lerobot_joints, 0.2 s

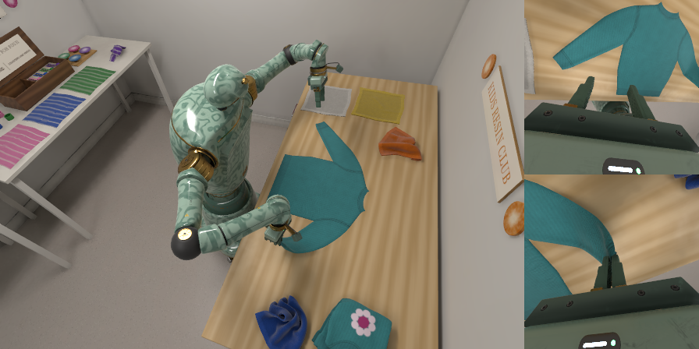R joints 130 67 -120 122 -117 101 -147, 441 -328 897, 0 -7 -100, -21 -98 7, 4. L joints 106 70 -59 120 151 -124 97, 443 285 1060, 19 -25 -95, -4 -97 24, 60. Torso joints 219. Base. Camera 612 -736 1894, -27 54 -80, 94 34 -8
{"right_j1.pos": 130.4, "right_j2.pos": 66.9, "right_j3.pos": -119.8, "right_j4.pos": 121.6, "right_j5.pos": -117.4, "right_j6.pos": 100.7, "right_j7.pos": -147.4, "right_grip.pos": 4, "left_j1.pos": 105.6, "left_j2.pos": 69.5, "left_j3.pos": -59.0, "left_j4.pos": 119.5, "left_j5.pos": 150.9, "left_j6.pos": -124.0, "left_j7.pos": 97.0, "left_grip.pos": 55, "t1.pos": 219.2, "forward.pos": 0.0, "left.pos": 0.0, "turn_left.pos": 0.0}

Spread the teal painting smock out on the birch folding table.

{"right_j1.pos": 131.3, "right_j2.pos": 58.9, "right_j3.pos": -116.8, "right_j4.pos": 123.5, "right_j5.pos": -115.4, "right_j6.pos": 104.5, "right_j7.pos": -142.3, "right_grip.pos": 3, "left_j1.pos": 105.5, "left_j2.pos": 69.6, "left_j3.pos": -59.0, "left_j4.pos": 119.5, "left_j5.pos": 150.9, "left_j6.pos": -123.9, "left_j7.pos": 96.9, "left_grip.pos": 55, "t1.pos": 219.2, "forward.pos": 0.1, "left.pos": -0.3, "turn_left.pos": 0.0}
